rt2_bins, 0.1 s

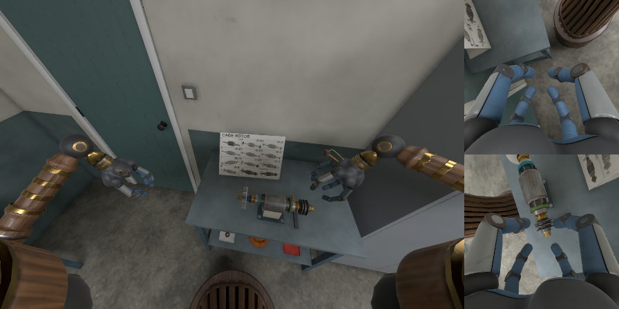R 494 -401 284, 0 43 -90, 25 -87 -41, 70, tips 0 -45 179, 45 0 179, 0 45 179, -45 0 179. L 493 395 287, 0 -43 -91, -96 -25 12, 42, tips 0 31 179, 31 0 179, 0 -31 179, -31 0 179. Base. Head 0 46. Camera 115 0 896, 69 0 -72, 0 -100 0

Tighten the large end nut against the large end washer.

0 128 128 128 128 127 129 164 128 128 128 128 128 128 128 128 128 128 128 128 128 128 128 128 128 128 199 128 128 128 128 128 128 128 128 128 128 128 128 128 128 128 128 128
